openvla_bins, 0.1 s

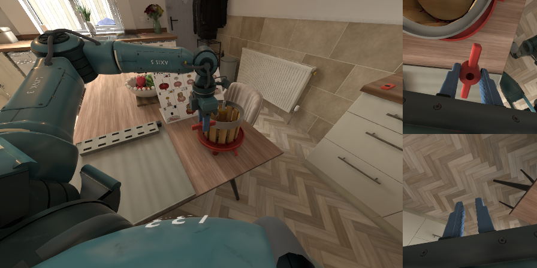R 430 85 245, 0 73 69, -90 -30 31, 20. L 8 -34 486, 0 73 68, 35 64 -69, 31. Base. Head 26 43. Camera 507, 0 -73 -68

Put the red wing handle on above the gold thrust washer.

128 128 128 128 128 128 46 137 111 130 127 132 133 0 128 128 128 128 128
